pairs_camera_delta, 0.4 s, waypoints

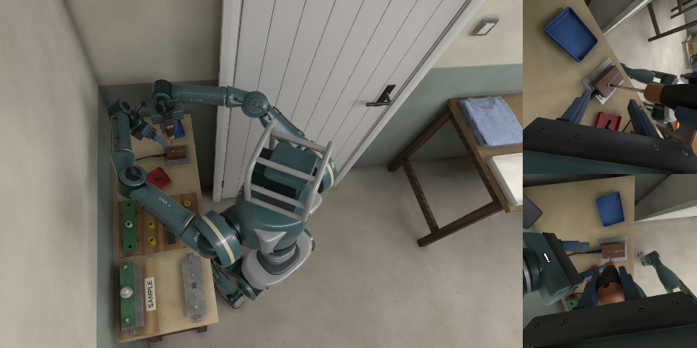R -346 -172 1287, -14 45 88, 93 -24 26, 33. L -405 -132 1363, 45 45 77, 70 35 -62, 66. Base. Camera 1307, 15 -45 -88

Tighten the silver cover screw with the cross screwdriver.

R: position x=+0 y=+2 z=-1 rotation rx=+8.2 ry=-25.0 rz=-48.4 grip=-33 | L: position x=+0 y=+0 z=+0 | base forward=+0 left=+0 turn_left=+0.0
